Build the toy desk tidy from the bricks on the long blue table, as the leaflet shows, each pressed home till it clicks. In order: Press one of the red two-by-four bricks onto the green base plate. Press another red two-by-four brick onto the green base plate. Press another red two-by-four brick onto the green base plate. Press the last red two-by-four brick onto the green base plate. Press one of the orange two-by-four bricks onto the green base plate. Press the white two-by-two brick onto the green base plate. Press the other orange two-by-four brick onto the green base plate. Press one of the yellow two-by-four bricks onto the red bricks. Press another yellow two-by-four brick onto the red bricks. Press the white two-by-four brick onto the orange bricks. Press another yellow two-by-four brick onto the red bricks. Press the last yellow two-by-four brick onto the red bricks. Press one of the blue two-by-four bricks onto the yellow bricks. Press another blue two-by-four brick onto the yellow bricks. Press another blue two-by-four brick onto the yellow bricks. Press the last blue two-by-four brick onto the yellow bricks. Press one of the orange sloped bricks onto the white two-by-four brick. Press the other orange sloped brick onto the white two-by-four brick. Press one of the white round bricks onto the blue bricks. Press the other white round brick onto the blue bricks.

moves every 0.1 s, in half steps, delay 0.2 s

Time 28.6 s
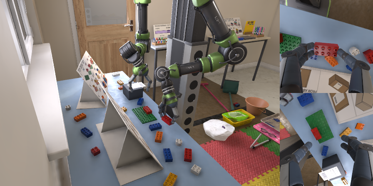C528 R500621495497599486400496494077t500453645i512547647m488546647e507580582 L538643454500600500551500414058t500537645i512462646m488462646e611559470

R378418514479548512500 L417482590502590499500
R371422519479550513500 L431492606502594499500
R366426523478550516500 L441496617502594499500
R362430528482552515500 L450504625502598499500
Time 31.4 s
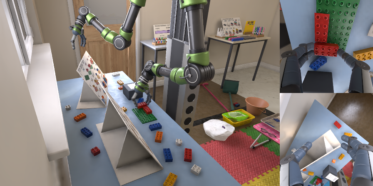C528 R387588600488599504544501590077t500452645i512547647m488547647e471574582 L505653505502600500410502457058t500537645i512462646m488462646e568576443

R502638573494552489500
R505648558499552496500
R505654545502552499500
R505656534503552501500
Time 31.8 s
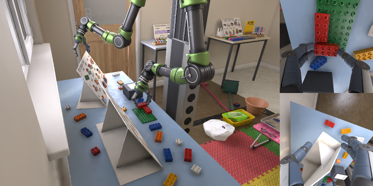C528 R387608616501600499569500573077t500452645i512547647m488547647e470573587 L505653505502600500410501457058t500537645i512462646m488462646e568576443

R505658526503552501500
R506642517503546503500
R504620507503538503500
R503580501503526503500
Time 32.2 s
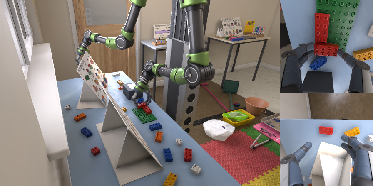C528 R387635622501600499587499549077t500452645i512547647m488547647e475575586 L505653505502600500410501457058t500537645i512462646m488462646e568576443

R504542499503514501500
hold
R504502499
hold
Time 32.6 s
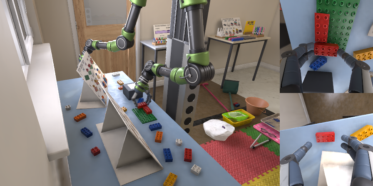C528 R387648623501600500593500536077t500452645i512547647m488547647e476575585 L505653505502600500410502457058t500537645i512462646m488462646e568576443

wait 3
R503496497 L504500499
hold
L503500497
hold
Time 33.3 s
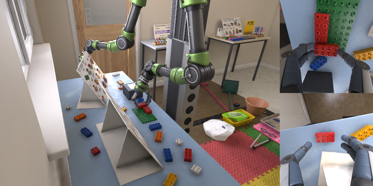C528 R387648623500600500594500535077t500452645i512547647m488547647e476575585 L505653505502600500410502457058t500537645i512462646m488462646e568576443

hold
hold
R497520499500504500500t500501500m500499500 L503502497498498501500
R493540498500506500500t500506500i500497500m500496500 L502504495
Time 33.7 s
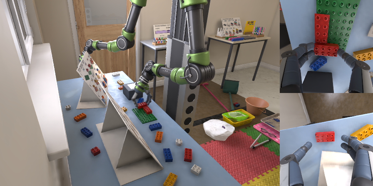C528 R387648622500600500593500536077t500452645i512547647m488547647e476575585 L506653504502600500410502457058t500537645i512462646m488462646e568576443

R493554498t500503500m500497500 L504504494
R496548499t500505500i500496500m500496500 L502504495
R500530500t500513499i500490499m500490499 L503506497
Rt500505500i500496500m500495500 L501510497
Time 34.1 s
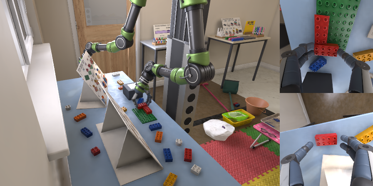C528 R386654622501600500594499533071t500456645i512545647m488544647e474575585 L506654504501600499410501457058t500537645i512462646m488462646e568576443

Rt500505500i500495500m500495500 L502516499
Rt500505500i500496500m500496500 L502520499
Rt500515498i500489499m500489499 L503526501t500477495
Rt500523494i500483497m500483497 L502532499
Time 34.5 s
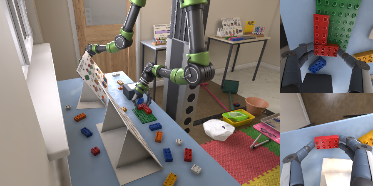C528 R386657622501600500594500533061t500461645i512540647m488539647e473574586 L506655504501600499410501457058t500536645i512462646m488462646e568576443

Rt500524494i500482497m500481497 L504530499
Rt500524493i500480496m500480496
Rt500523494m500479496
hold
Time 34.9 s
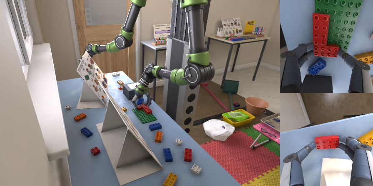C528 R386657622500600500594500533058t500464645i512539647m488539647e473574586 L506657504501600499410501457057t500536644i512462646m488462646e568576444

hold
hold
hold
R498500501
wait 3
R500486500 L502506499t500482497i500514499m500514499
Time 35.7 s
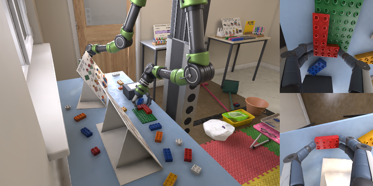C528 R386657622501600500594499533057t500464645i512539647m488539646e473574586 L506657504501600499410501457057t500537644i512462646m488462646e568576444

R499472496500498500500 L502492499t500494499i500505500m500505500
R489446485497480497500 L502490499t500501500i500499500m500499500
R478424467493458492500 L502486499t500502500i500498500m500498500
R469396452490436489500 L502470499t500503500i500497500m500497500
R467378440489424487500 L504454494500496500500t500497500i500503500m500503500
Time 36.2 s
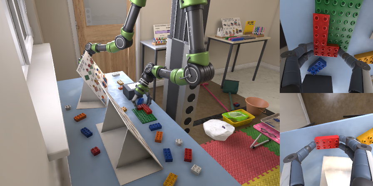C528 R385654622501600500594499535057t500464645i512539647m488539646e473574586 L506656504502600499410501457060t500538644i512461646m488461646e568576444

R469366433490422489500 L514452468498478494500t500487499i500511500m500511500
R475362426492424490500 L525462437499456490500t500478496i500517498m500517498
R483362419496432493500 L536472401497432484500t500499501i500502500m500502500
R492384427497448497500 L535478399497430484500t500504502i500501501m500501501
